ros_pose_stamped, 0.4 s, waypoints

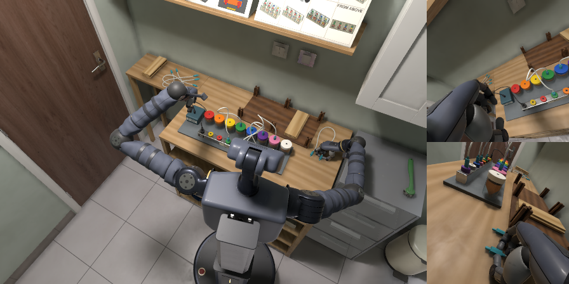R 555 -351 857, -17 16 -97, 38 92 9, 1, tips 18 35 105, 19 57 107, 7 44 69, -10 40 61, -21 40 55. L 420 322 1251, 0 1 -100, -100 0 0, 15, tips 17 -26 106, 17 -68 108, 7 -44 74, -10 -41 66, -21 -39 60. Base. Camera -403 -20 2204, 56 17 -81, 26 -97 -3
right_pose: {position: {x: 0.5552, y: -0.3509, z: 0.8569}, orientation: {x: -0.187, y: -0.976, z: -0.063, w: 0.097}}
right_gripper: {position: 0.0007}
right_thumb: {thumb_x: 0.0180, thumb_y: 0.0347, thumb_z: 0.1055}
right_index: {index_x: 0.0185, index_y: 0.0570, index_z: 0.1073}
right_middle: {middle_x: 0.0066, middle_y: 0.0436, middle_z: 0.0691}
right_ring: {ring_x: -0.0099, ring_y: 0.0402, ring_z: 0.0614}
right_little: {little_x: -0.0209, little_y: 0.0402, little_z: 0.0554}
left_pose: {position: {x: 0.4202, y: 0.3216, z: 1.2515}, orientation: {x: -0.708, y: 0.706, z: 0.002, w: 0.003}}
left_gripper: {position: 0.0150}
left_thumb: {thumb_x: 0.0168, thumb_y: -0.0257, thumb_z: 0.1061}
left_index: {index_x: 0.0171, index_y: -0.0679, index_z: 0.1080}
left_middle: {middle_x: 0.0066, middle_y: -0.0436, middle_z: 0.0741}
left_ring: {ring_x: -0.0097, ring_y: -0.0405, ring_z: 0.0665}
left_little: {little_x: -0.0210, little_y: -0.0390, little_z: 0.0597}
base: {forward: 0.0000, left: 0.0000, turn_left: 0.000}

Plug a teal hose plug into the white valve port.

right_pose: {position: {x: 0.5455, y: -0.3451, z: 0.9122}, orientation: {x: -0.192, y: -0.974, z: -0.064, w: 0.100}}
right_gripper: {position: 0.0001}
right_thumb: {thumb_x: 0.0180, thumb_y: 0.0417, thumb_z: 0.1025}
right_index: {index_x: 0.0199, index_y: 0.0492, index_z: 0.1038}
right_middle: {middle_x: 0.0066, middle_y: 0.0437, middle_z: 0.0642}
right_ring: {ring_x: -0.0099, ring_y: 0.0411, ring_z: 0.0577}
right_little: {little_x: -0.0213, little_y: 0.0411, little_z: 0.0520}
left_pose: {position: {x: 0.4204, y: 0.3215, z: 1.2515}, orientation: {x: -0.708, y: 0.707, z: 0.002, w: 0.003}}
left_thumb: {thumb_x: 0.0166, thumb_y: -0.0260, thumb_z: 0.1062}
left_index: {index_x: 0.0165, index_y: -0.0678, index_z: 0.1079}
left_middle: {middle_x: 0.0066, middle_y: -0.0436, middle_z: 0.0740}
left_ring: {ring_x: -0.0098, ring_y: -0.0400, ring_z: 0.0662}
left_little: {little_x: -0.0211, little_y: -0.0387, little_z: 0.0592}
